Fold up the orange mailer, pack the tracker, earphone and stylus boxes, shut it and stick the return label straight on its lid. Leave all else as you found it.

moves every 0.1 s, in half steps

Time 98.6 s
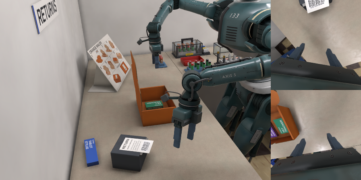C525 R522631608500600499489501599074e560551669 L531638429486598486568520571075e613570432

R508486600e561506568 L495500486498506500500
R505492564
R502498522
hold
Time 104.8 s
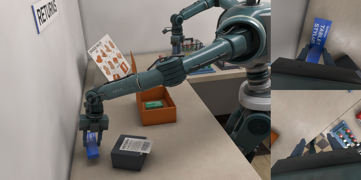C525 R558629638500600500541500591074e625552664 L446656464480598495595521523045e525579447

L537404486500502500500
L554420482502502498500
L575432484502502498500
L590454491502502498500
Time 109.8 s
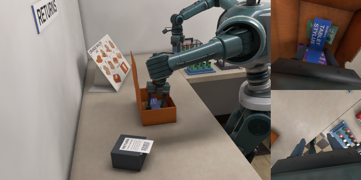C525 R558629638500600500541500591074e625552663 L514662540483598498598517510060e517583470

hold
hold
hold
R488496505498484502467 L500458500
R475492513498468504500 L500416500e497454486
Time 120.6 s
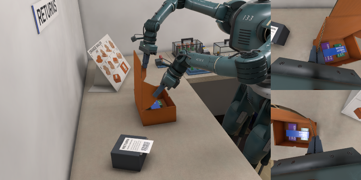C525 R505622574475596491461498592002e561546637 L513630508438578511520503598002e584576436

R510502485494540505500 L508504517504462502500
R510504485497538506500 L508506517504462504500
R515508488495532513500 L509510513503468510500
R517512492494526517500 L511514511504474516500
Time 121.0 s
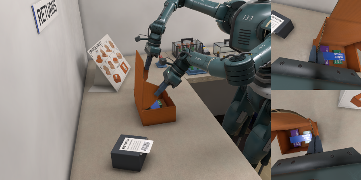C525 R508623571467594496484499599002e561544634 L514631512432573496496501600002e578581443

R519512494492524521500e503506510 L513516509504478518500e490522521
R520514496494522521500 L513516509504478518500
R520518500495514525500 L515520505502486522500
R521524504495506531500e500524516 L516524500499494528500
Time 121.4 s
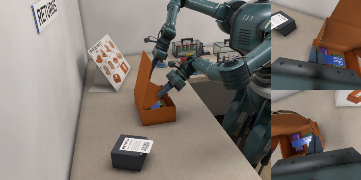C525 R512627570451587496495502600002e561544636 L517634513421560488485499599002e576586447

R523526506495502533500e496546521 L518528498499498530500
R523528506495502533500 L516528498499498530500
R519530506497502532500 L514530499499500530500
R517532506498502534500e490562505 L512532497497500532500e509538509
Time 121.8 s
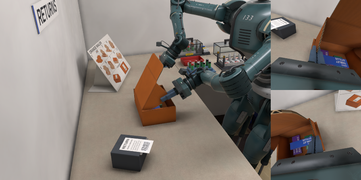C525 R517633570431572494494503600002e560554639 L520639514408538487485498599002e578594449

R515534507498500534500e493578509 L512532497497502532500e507536513
R515532507497500532500e495582509 L512530497499502530500e507536513
R509520505498502520500 L508520499500502518500
hold
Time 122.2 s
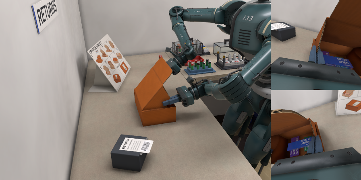C525 R520638571419558492492504600002e558568640 L522643514403521487486498599002e579601452

R496500504
L502504498504502500500
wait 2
R496500504500502502522
hold
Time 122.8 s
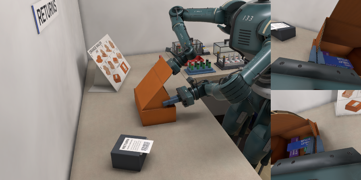C525 R520638571418557492492503600012e559568640 L522643513403521487486497599002e579601452

R498502502500502500500 L502504500502502500500
hold
hold
hold
R502496504
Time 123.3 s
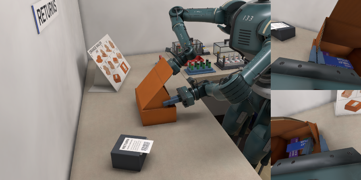C525 R520638571418557492493504600024e558568640 L522643513403520488487497599002e579601451

R520482520504492498500e525502546
R534468541507482493500e551488581
R524470558509472491500e579486606
R505478566511470491500e596494609
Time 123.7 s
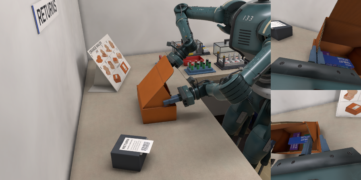C525 R525633578424562481476500597027e568566654 L523643517402521493492495600002e579601451

R494480573515472490500e598490594
R486478578517474490500e594486577
R493472549515468490500e578486556
R491468527513466491540e551484531
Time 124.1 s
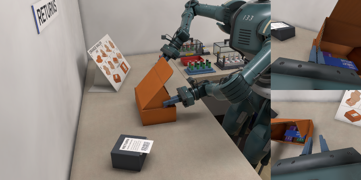C525 R524627590434570472454493589025e587565670 L522643514403520488487497599002e579601451

R491464513513466489540e532480517
R491460507513466489540e517482506
R492458501513466489540e506488501
R494456497513466489533e495482494
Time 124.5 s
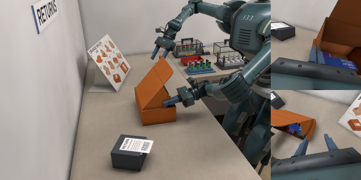C525 R522619592449578463433491574061e592561673 L522643514403520488487497599002e579601451

R495458490513466489500e487474489
R494456485513464489500
R494456479513464489500
R495458474513466489500
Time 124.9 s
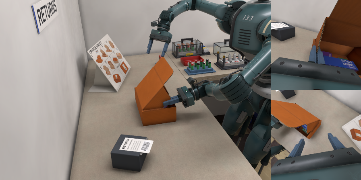C525 R520609588466585460416491553080e588555669 L522643514403520488487497599002e579601451

R494462466513466489500
R494466458513466489500
R492470446513466489500
R493474432511466489500e441468432
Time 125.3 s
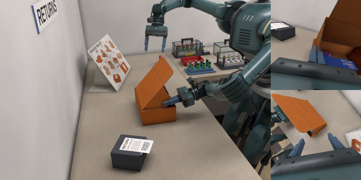C525 R519602578484591461405496530080e577549660 L522643514403520488487497599002e579601451

R491484416511466491500e437470420
R492490404511468491500e434478406
R493496396511470491500e435486394
R495500396511472491500e444492391
